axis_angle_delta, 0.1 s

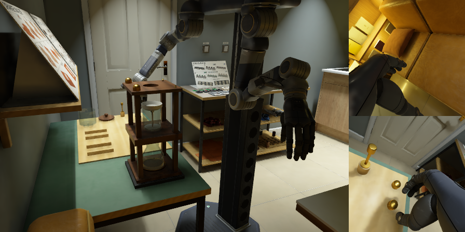R 210 -597 79, 0 1 -100, -44 -90 -1, 39, tips 15 20 124, 23 74 125, 7 74 126, -10 40 66, -21 39 60. L 223 480 238, 0 0 -100, -70 -72 0, 96, tips 15 12 123, 21 -106 124, 4 -106 125, -13 -107 122, -28 -104 102. Base. Camera 853 857 547, -51 -80 -32, -85 53 0

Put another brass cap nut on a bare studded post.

right position: -0.2 -0.6 -1.9; rotation: -0.46 -0.12 -0.88 1.2; gripper: 3.9; thumb: 0.0 0.0 0.0; index: 0.0 0.0 0.0; ring: 0.0 0.0 0.0; little: 0.0 0.0 0.0
left position: 0.0 0.0 0.0
base: 0.0 0.0 0.0
